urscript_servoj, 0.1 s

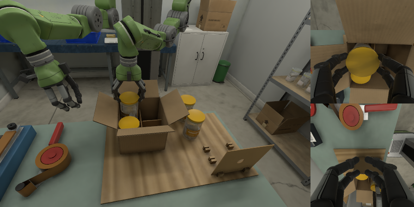R joints 22 5 81 18 150 130 -65, 558 -312 1028, 8 27 -96, -100 1 -8, 11, tips 19 -14 146, 18 14 147, -18 13 146, -18 -14 146. L joints -37 14 49 46 128 139 74, 484 -118 990, -1 -3 -100, 1 100 -3, 69, tips 19 43 146, 18 -42 146, -18 -41 146, -18 43 147. Torso joints 796. Base. Camera 997 -129 1365, -76 19 -62, 18 98 7
servoj([0.3789, 0.0787, 1.4113, 0.3089, 2.6127, 2.2766, -1.1352]) # right
rq_move(232) # right
set_thumb([0.019, -0.014, 0.146]) # right
set_index([0.018, 0.014, 0.147]) # right
set_middle([-0.018, 0.013, 0.146]) # right
set_ring([-0.018, -0.014, 0.146]) # right
servoj([-0.6515, 0.2450, 0.8612, 0.8019, 2.2367, 2.4294, 1.2845]) # left
rq_move(115) # left
set_thumb([0.019, 0.043, 0.146]) # left
set_index([0.018, -0.042, 0.146]) # left
set_middle([-0.018, -0.041, 0.146]) # left
set_ring([-0.018, 0.043, 0.147]) # left
set_torso([0.796])
set_base([0.000, 0.000, 0.0000])

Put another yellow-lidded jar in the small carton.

servoj([0.3790, 0.0776, 1.4120, 0.3092, 2.6126, 2.2768, -1.1353]) # right
rq_move(231) # right
set_middle([-0.018, 0.014, 0.146]) # right
servoj([-0.6324, 0.2160, 0.7810, 0.8807, 2.3404, 2.3245, 1.3387]) # left
rq_move(145) # left
set_thumb([0.018, 0.024, 0.144]) # left
set_index([0.018, -0.011, 0.140]) # left
set_middle([-0.018, -0.012, 0.140]) # left
set_ring([-0.018, 0.010, 0.140]) # left
set_base([0.000, 0.000, -0.0001])
